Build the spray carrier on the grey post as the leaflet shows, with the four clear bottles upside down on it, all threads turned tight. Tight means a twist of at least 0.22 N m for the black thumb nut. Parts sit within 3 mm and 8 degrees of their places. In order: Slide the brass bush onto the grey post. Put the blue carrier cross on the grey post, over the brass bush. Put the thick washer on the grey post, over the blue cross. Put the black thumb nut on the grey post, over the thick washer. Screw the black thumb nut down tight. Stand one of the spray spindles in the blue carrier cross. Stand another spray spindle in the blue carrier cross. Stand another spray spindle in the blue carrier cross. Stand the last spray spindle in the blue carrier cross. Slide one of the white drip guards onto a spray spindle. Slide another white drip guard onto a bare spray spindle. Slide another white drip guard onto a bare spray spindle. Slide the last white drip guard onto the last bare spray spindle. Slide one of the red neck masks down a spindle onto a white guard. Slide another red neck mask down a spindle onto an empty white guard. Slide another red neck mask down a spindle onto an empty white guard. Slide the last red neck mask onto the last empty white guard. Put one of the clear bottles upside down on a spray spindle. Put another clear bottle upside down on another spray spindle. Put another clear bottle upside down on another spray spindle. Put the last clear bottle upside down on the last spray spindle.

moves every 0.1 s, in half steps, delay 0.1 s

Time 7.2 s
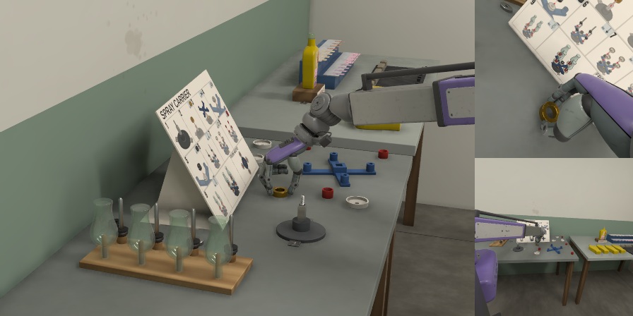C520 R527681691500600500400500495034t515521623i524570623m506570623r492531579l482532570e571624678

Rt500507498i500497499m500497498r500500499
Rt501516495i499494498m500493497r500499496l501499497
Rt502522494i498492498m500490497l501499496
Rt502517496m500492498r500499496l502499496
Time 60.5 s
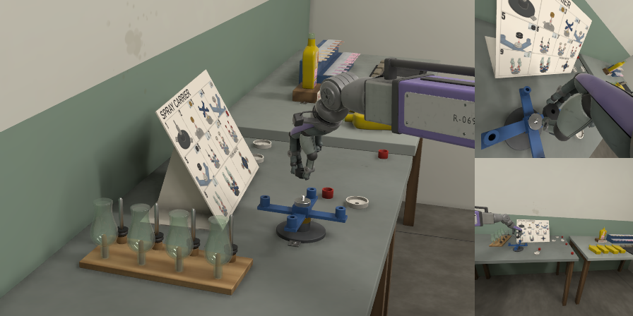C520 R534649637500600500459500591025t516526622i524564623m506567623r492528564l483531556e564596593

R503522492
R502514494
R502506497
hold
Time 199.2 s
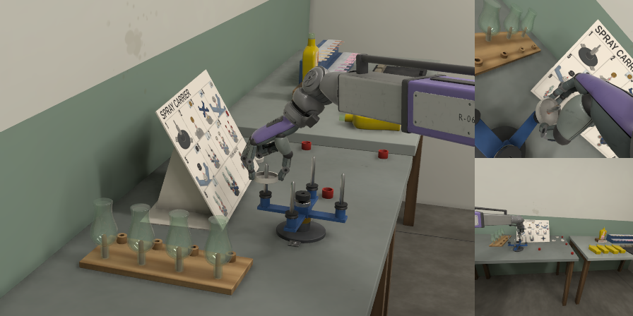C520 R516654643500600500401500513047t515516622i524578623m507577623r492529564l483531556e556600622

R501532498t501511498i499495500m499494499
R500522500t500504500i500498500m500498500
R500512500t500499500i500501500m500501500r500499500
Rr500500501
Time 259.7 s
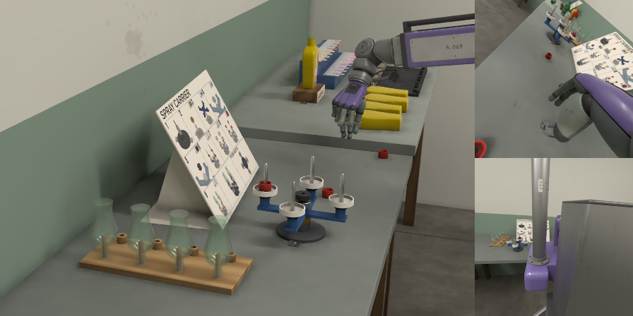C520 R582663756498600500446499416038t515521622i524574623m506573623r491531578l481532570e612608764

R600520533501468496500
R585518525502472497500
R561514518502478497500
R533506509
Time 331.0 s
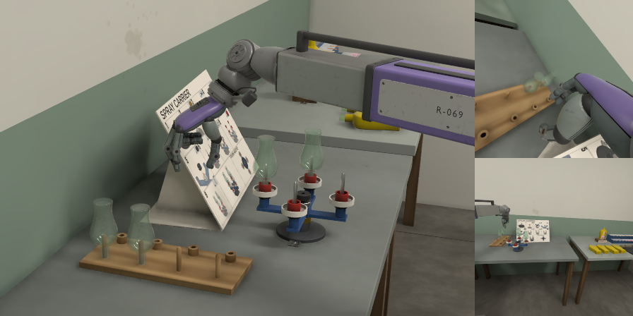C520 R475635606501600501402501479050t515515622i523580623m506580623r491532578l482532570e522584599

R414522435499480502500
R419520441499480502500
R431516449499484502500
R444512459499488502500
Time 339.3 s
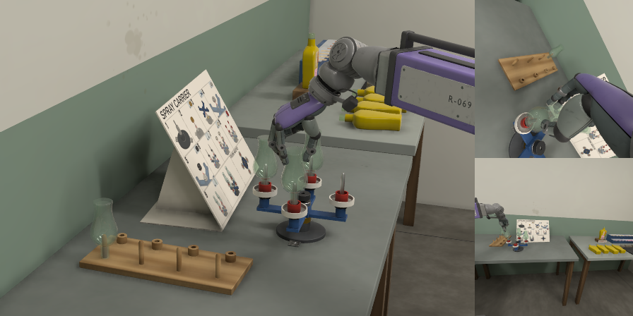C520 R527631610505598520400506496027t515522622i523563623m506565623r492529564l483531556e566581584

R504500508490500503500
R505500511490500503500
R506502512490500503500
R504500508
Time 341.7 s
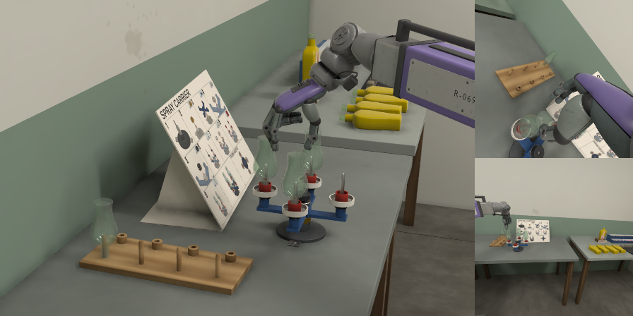C520 R524625614500600505400500496051t515514622i524580623m506581623r492531574l482532567e565577595

R384516479499506502500
R382522478499506502500r500500502
R382522478499508502500l501500501
R383524476499508502500
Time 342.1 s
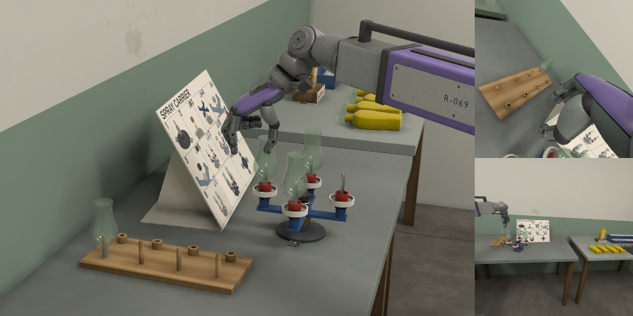C520 R500628609501600503400501501050t515515622i524580623m506581623r491532577l481533569e542579592

R381524477499506502500
R382524478499506502500l500500501
R382522478499506502500
R383522476498506503500l500500501
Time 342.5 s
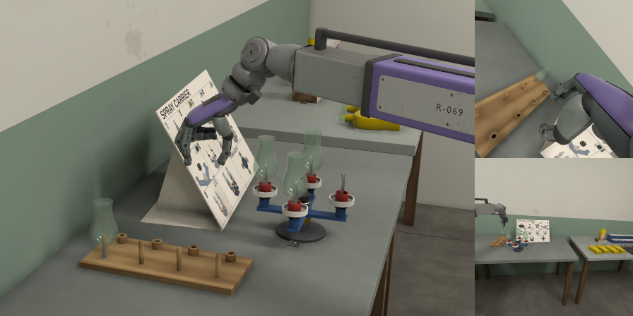C520 R477633604501600502400501505050t515515622i524580623m506581623r491532578l482532569e521583589

R383522476498506503500
R382524478498506503500
R384524479499506502500
R391522480499506502500
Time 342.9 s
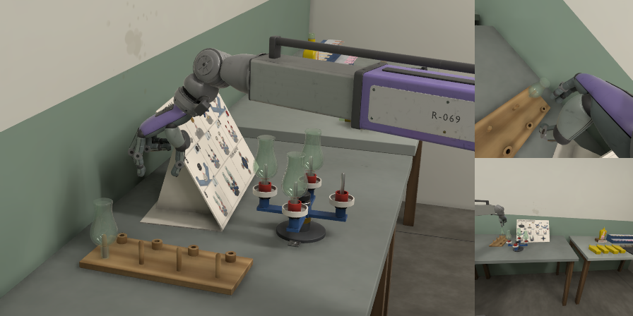C520 R457636600501600501400501508050t515515622i524580623m506581623r491531578l482532570e506586587

R401518482500506503500
R417514484500506503500
R439510488
R470506493
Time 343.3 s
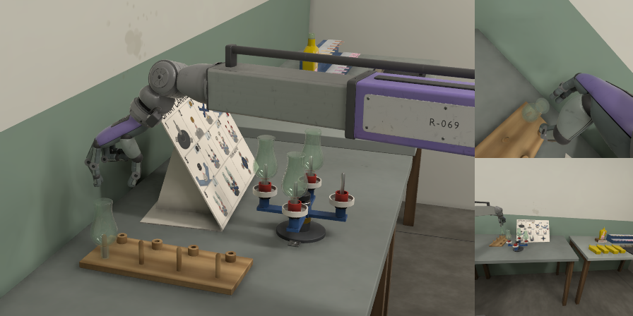C520 R438640596500600500401500512050t515515622i524580623m506581623r491531578l482532570e488589584

hold
R503498500
hold
hold
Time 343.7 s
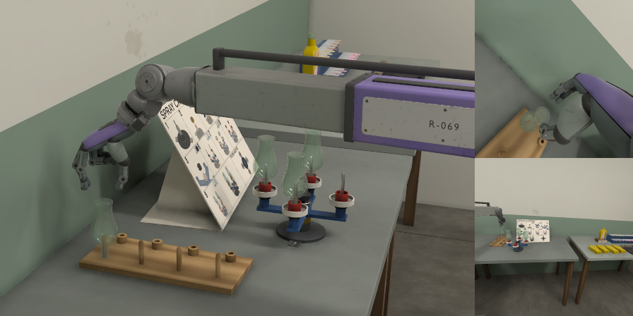C520 R434641595500600500401500513050t515515622i524580623m506581623r491531578l482532570e484590583

hold
hold
hold
R504496501
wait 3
R498524499
R497548498
R497560498
R501548498t500501500i500498500m500498500
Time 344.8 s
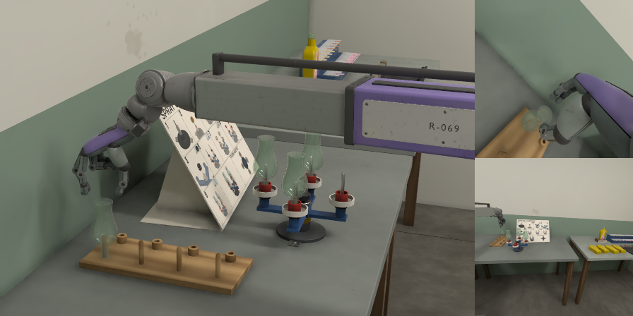C520 R434646595500600500401500513050t515515622i524580623m506581623r491531578l482532570e484594583

R503534500t500504500i500495500m500495500
R503518500i500495500
R502508501i500495500m500495500
Rt500502500i500495500m500495500
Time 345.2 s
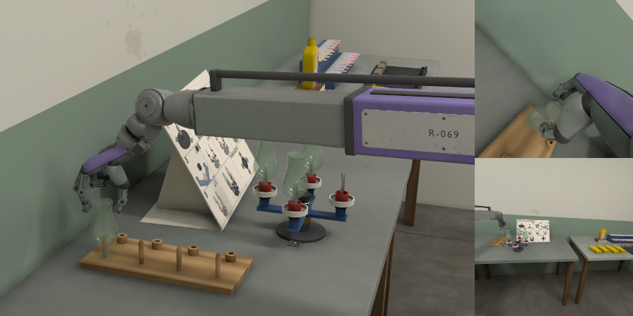C520 R433653595500600500401500513044t515518622i524576623m506577623r491531578l482532570e483601583

Ri500495500m500495500
Rt500502500i500496500m500495500
Rt500504500i500496500m500495500
Rt500505500i500495500m500495500
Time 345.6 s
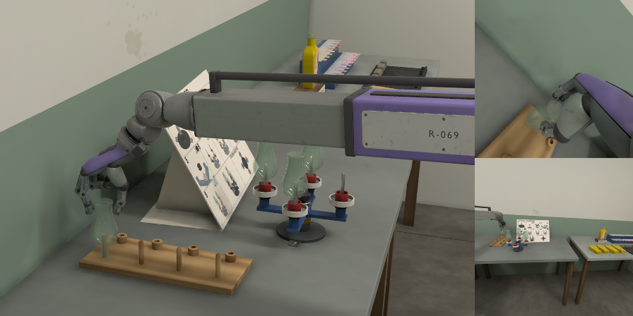C520 R433654595500600500401500513036t515519622i523570623m506571623r491531578l482532570e483601583

Rt500505500m500495500
Rt499500500i500495500m500500499
Rt500505499i500499500m500498499
Rt501512497i499496499m500495498r500499497l501500498
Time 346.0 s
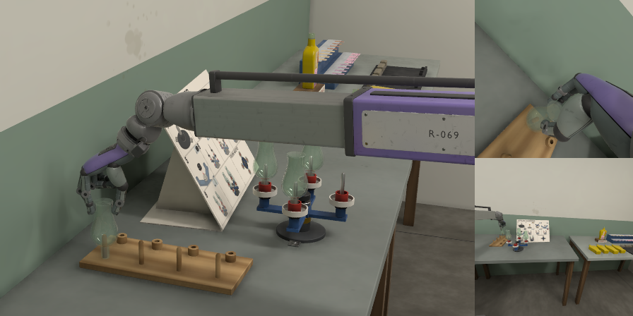C520 R433654595500600500401500513031t515521622i524567623m506568623r491531578l482532570e483601583

Rt502517496i499494499m500492498r500499496l502499496
Rt501513497i499495499m500493498r500499496
Ri499493499m500493498r500499496l502499496
R503490500r500499496l501499496
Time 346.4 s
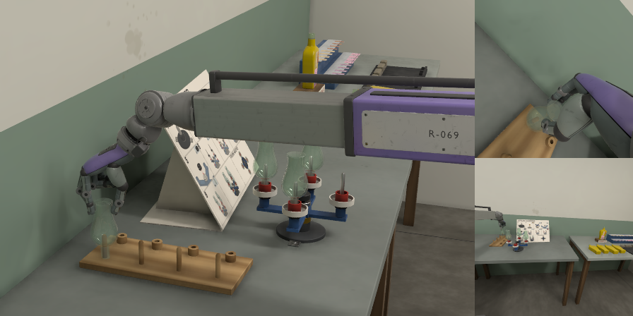C520 R433654595500600500401500513029t515523622i524567623m506568623r491531575l483531566e483601583

R503480500t501513497r500499496
R503462500r500499496l501499496
R501444498r500499496l501500496
R504422501t501514496m500493498r500499496
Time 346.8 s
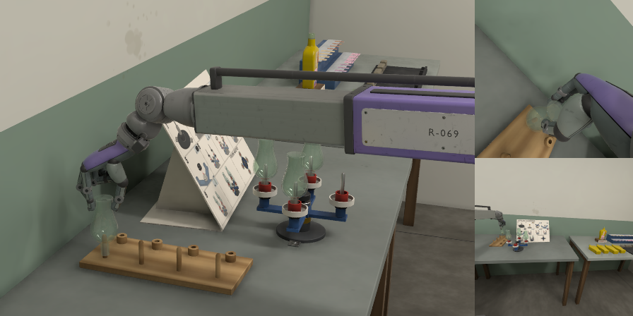C520 R433651595500600500401500513029t515523622i524566623m506568623r492529572l483530562e484598583

R509402502t501516496i499493498m500492498r500499496l500500498
R527394507t501517495i499492498m499491497r500500496l500500498
R551396512499500502500t502518495i499491498r500500496
R576408518500500503500r500500496l500501499
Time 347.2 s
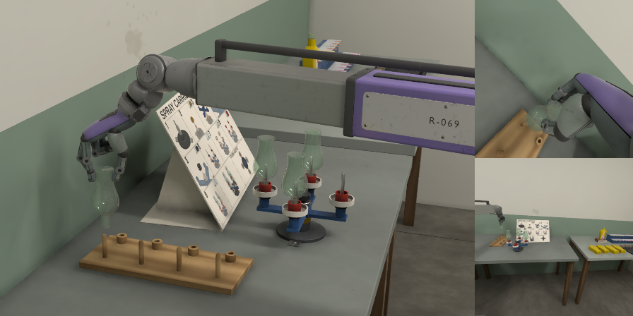C520 R436632596500600500401500513028t515523622i524566623m506567623r492528567l483530558e488580583

R595422523i499492498m500491497
R608436525502500504500
R613448528
R616456528502500504500
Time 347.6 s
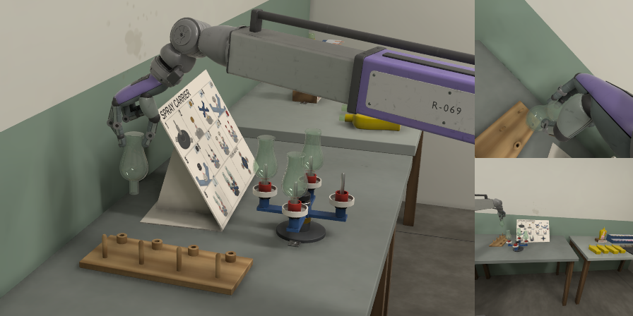C520 R451619600498600501401498513028t516523622i524565623m506567623r492528565l483531556e502571585

R618462529
R620466529500500503500
R620468529500500503500
R620468529502500504500
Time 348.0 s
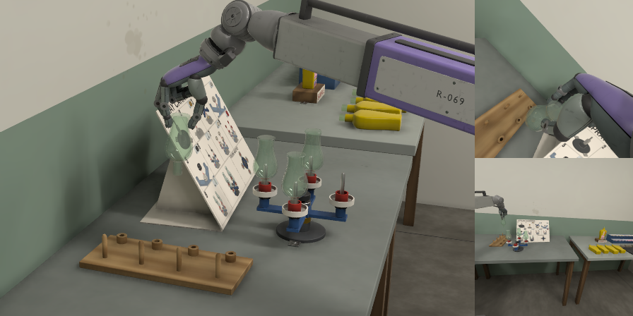C520 R473611606495600502401495513028t516523622i524565623m506567623r492528565l483531556e523566589

R619470530502500504500
R620470529
R618470529500500503500
R620470529502500504500
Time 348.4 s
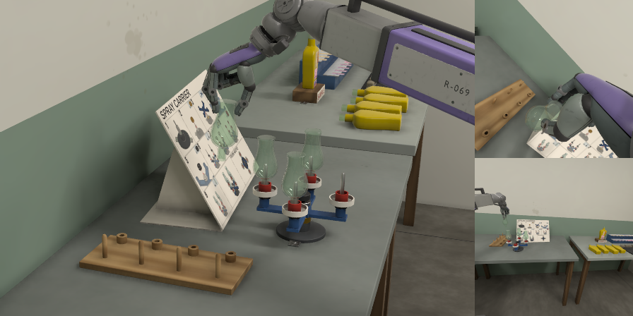C520 R496606612492600503401492513028t516523622i524565623m506567623r492528565l483531556e545563592

R619472530t500518495r500501498
R620474529503500502500
R620478529502500501500
R622484530500500503500
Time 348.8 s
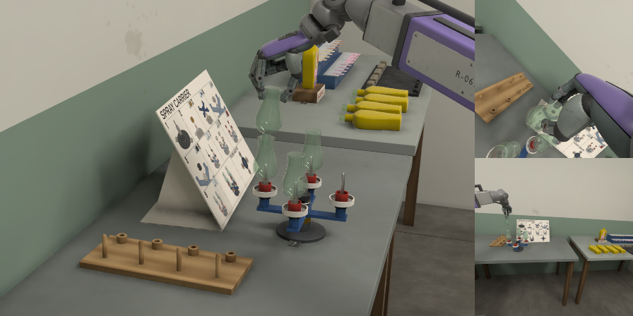C520 R518600617489599504401489513028t515523622i524565623m506567623r492529564l483531556e565559595

R624490531500502503500
R621504531502502504500
R618520529
R605538525502500501500
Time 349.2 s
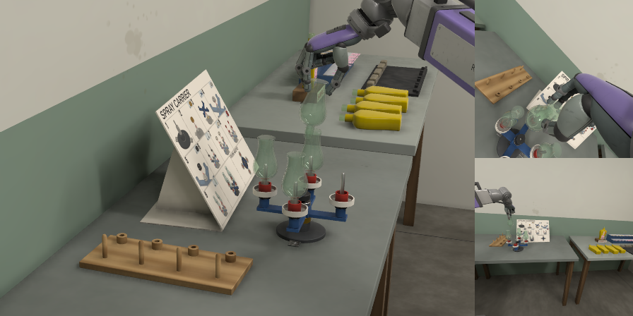C520 R541599623486599506402485514028t515523622i524565623m506567623r492529564l483531556e585559598

R586556521502500501500
R557566514
R531564508
R512546504
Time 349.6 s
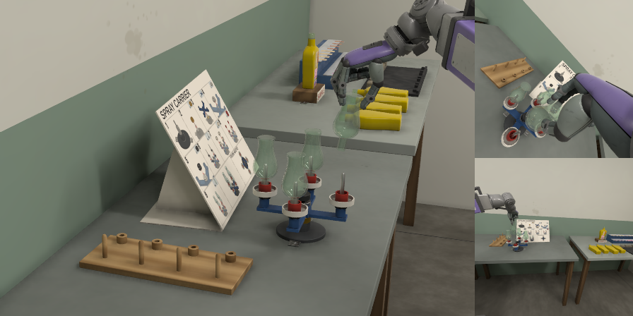C520 R558608628484599506402483513028t515523622i524565623m506567623r492529564l483531556e600568601

R504524501
R501508498
hold
hold
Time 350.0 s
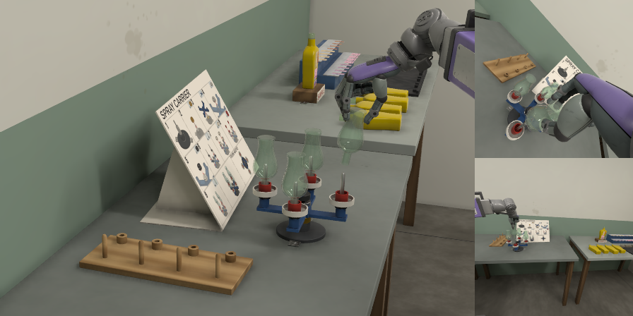C520 R560615628485599506402484513028t515523622i524565623m506567623r492529564l483531556e601573601

hold
hold
hold
R498498499
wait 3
R498516496504500501500
R498532493509500502500
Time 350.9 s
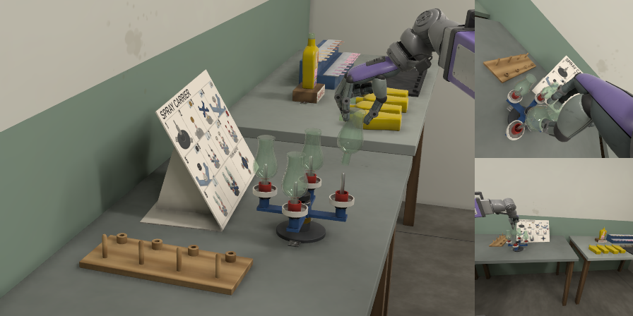C520 R560616628485599507402484513028t515523622i524565623m506567623r492529564l483531556e601573600

R498534493
R500526497
R498528499
R498534499
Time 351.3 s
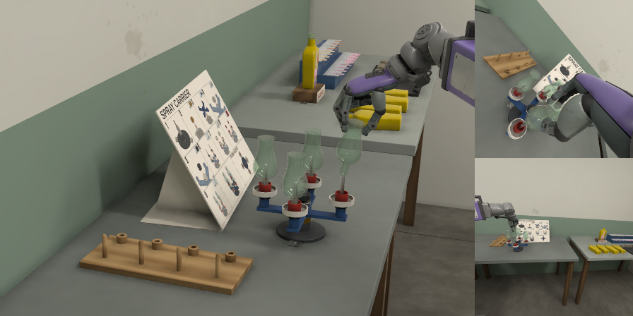C520 R559622628484598510402483513028t515523622i524565623m506567623r492529564l483531556e601579598

R501536498
R504534498
R504528498
R501520498t502518495i498492498
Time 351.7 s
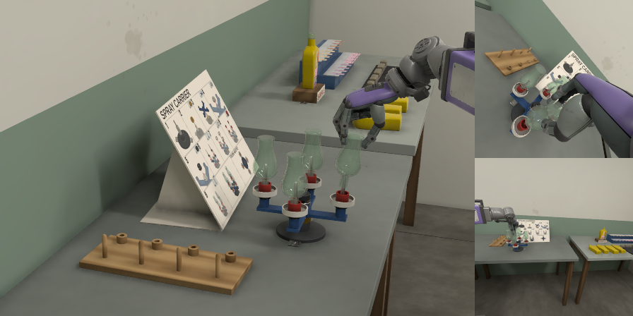C520 R560628628484598510402483513028t515523622i524565623m506567623r492529564l483531556e601583598

R501512498
R501508498
R500504500500500497500
R496500502499500494500
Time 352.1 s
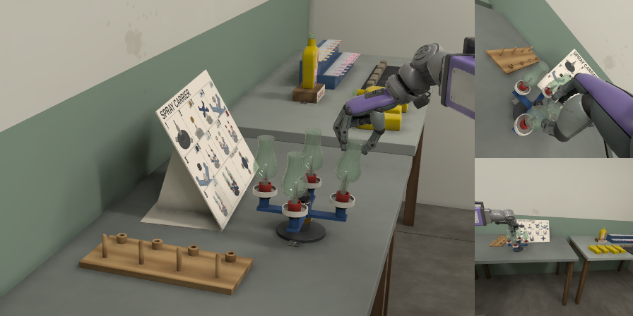C520 R560631627484598510402483513028t515523622i523566623m506567623r492529564l483531556e601586598

R492500501499500492500
R489500502497500490500
R489502502497500490500
R489502502497500490500
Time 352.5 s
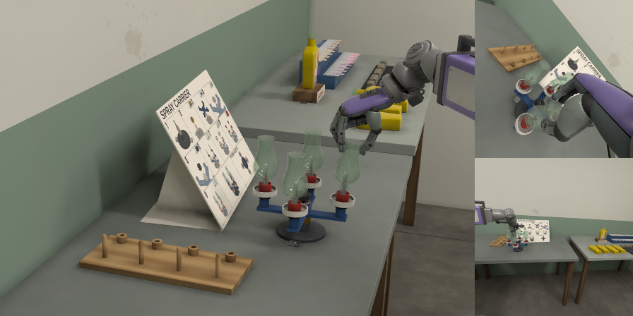C520 R558632628490599509401489513028t515523622i523566623m506567623r492529564l483531556e599585599

R492502501
hold
R500498500
hold
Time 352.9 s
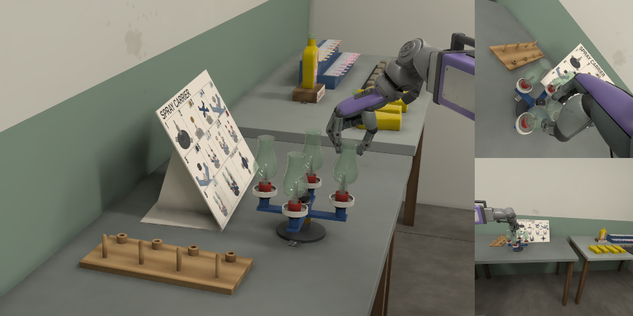C520 R557632628493599508401492513028t515523622i523566623m506567623r492529564l483531556e596584600

hold
R490506500498500493500
R483514503495500486500t501513497i499494499m500493498r500500499
R483516503495500486500t500505499i500498499m500498499
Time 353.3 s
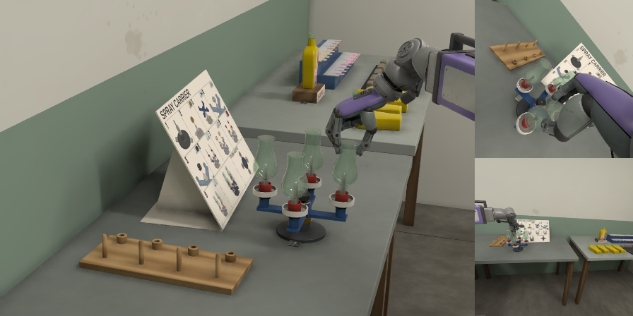C520 R556633628496600507401495513028t515523622i523566623m506567623r492529564l483531556e595584600

R493510500t500499500i500501500m500501500r499500500l499500500
Rr499500500l500500499
Rt500499500i500501500m500501500r500500499l501500500
Rt500499500m500501500r501500500l501500500
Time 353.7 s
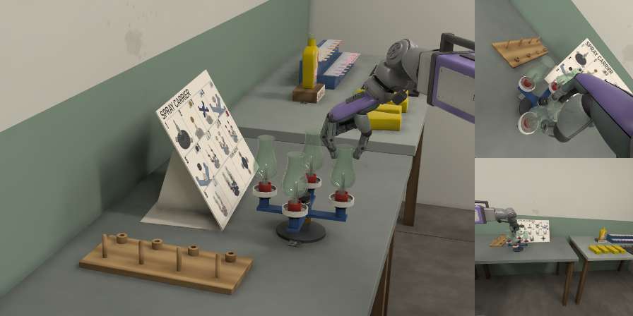C520 R555635628500600505401499513032t515521622i523567623m506569623r491529564l482531556e591585602

R500500500t500497500i500503500m500503500
Rt500494499i500508500m500508499r500500503l500500502
R500496500t500492500i500511501m500510500r499501506l500500508
R500486500t500495500i500509500l499500511
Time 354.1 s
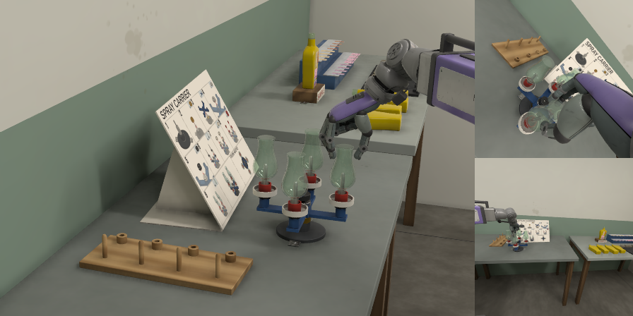C520 R555635628500600506401499513044t515516622i523574623m506576623r492529567l483531558e591585602

R500472500t500498500l500500506
R501456498i500502500r500500505l500500506
R501438498t500501500r500500505l501500505
R501424498i500501500
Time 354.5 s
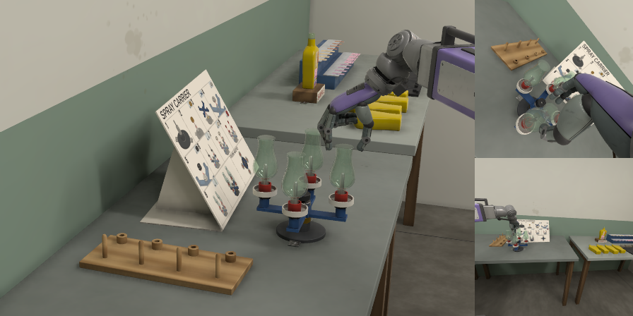C520 R555629628500600506401499513050t515515622i524579623m506580623r492530573l482531565e591581602

R501420498r500501503l500501502
R501426496l500501502
R502444494
R502468497l500501502
